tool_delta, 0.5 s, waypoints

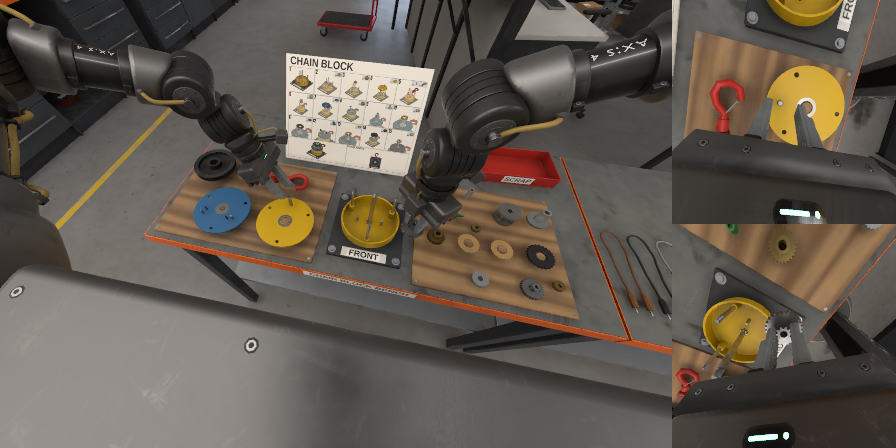R 178 460 280, 1 100 0, 50 0 -86, 19. L -139 486 403, 40 91 -9, -22 0 -98, 32. Base. Camera 589, 0 86 52, 100 0 0

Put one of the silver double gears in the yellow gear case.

R450407426500500569490 L500500500
